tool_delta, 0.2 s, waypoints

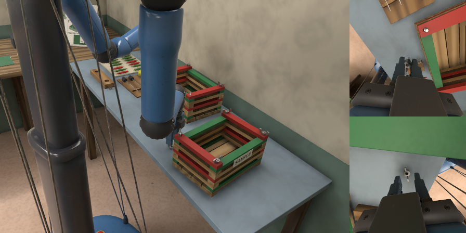R 40 791 1028, 0 100 -1, -53 -1 -85, 32. L -62 633 1396, -1 100 -1, 100 1 3, 17. Base. Camera 843, 4 55 84, 100 -7 0

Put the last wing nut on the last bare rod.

R500500506500499500500 L552516508499501491483 B500500500
